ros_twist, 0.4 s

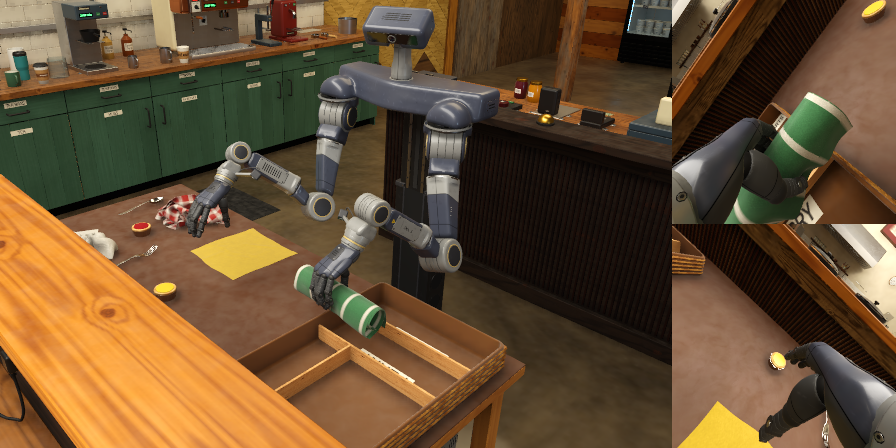R 544 -267 163, 13 2 -99, 98 17 14, 96, tips 15 -12 123, 21 106 124, 4 107 125, -12 107 122, -28 104 102. L 541 232 155, 2 10 -100, -96 29 1, 46, tips 26 -13 124, 19 -79 125, 2 -69 132, -13 -72 121, -28 -69 109. Base. Camera 1403 1121 964, -63 -64 -44, -71 70 0

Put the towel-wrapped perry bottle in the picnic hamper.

right_twist: {linear: {x: 0.000, y: 0.000, z: 0.000}, angular: {x: 0.00, y: 0.00, z: 0.00}}
right_gripper: {position: 0.096}
right_thumb: {thumb_x: 0.000, thumb_y: 0.000, thumb_z: 0.000}
right_index: {index_x: 0.000, index_y: 0.000, index_z: 0.000}
right_middle: {middle_x: 0.000, middle_y: 0.000, middle_z: 0.000}
right_ring: {ring_x: 0.000, ring_y: 0.000, ring_z: 0.000}
right_little: {little_x: 0.000, little_y: 0.000, little_z: 0.000}
left_twist: {linear: {x: -0.074, y: 0.153, z: -0.002}, angular: {x: 0.04, y: 0.00, z: -0.10}}
left_gripper: {position: 0.031}
left_thumb: {thumb_x: 0.000, thumb_y: 0.000, thumb_z: 0.000}
left_index: {index_x: 0.000, index_y: 0.000, index_z: 0.000}
left_middle: {middle_x: 0.000, middle_y: 0.000, middle_z: 0.000}
left_ring: {ring_x: 0.000, ring_y: 0.000, ring_z: 0.000}
left_little: {little_x: 0.000, little_y: 0.000, little_z: 0.000}
cmd_vel: {linear: {x: 0.000, y: 0.000}, angular: {z: 0.000}}
